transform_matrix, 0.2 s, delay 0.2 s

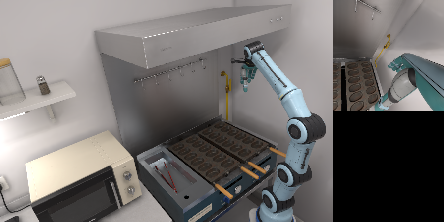R 606 151 1348, 0 3 -100, 100 -1 0, 112, tips 18 -10 148, 25 120 150, 5 121 149, -15 121 145, -33 120 124. Camera -684 300 1862, 86 23 -45, 19 -97 -12
matrix: 0.008 1.000 0.002 0.606 1.000 -0.008 0.026 0.151 0.026 0.001 -1.000 1.348; gripper: 0.112; thumb: 0.018 -0.010 0.148; index: 0.025 0.120 0.150; middle: 0.005 0.121 0.149; ring: -0.015 0.121 0.145; little: -0.033 0.120 0.124

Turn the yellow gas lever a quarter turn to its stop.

matrix: 0.055 0.996 0.076 0.692 0.950 -0.075 0.303 0.135 0.308 0.056 -0.950 1.317; gripper: 0.081; thumb: 0.018 0.008 0.148; index: 0.025 0.103 0.150; middle: 0.005 0.103 0.149; ring: -0.015 0.104 0.145; little: -0.033 0.110 0.128
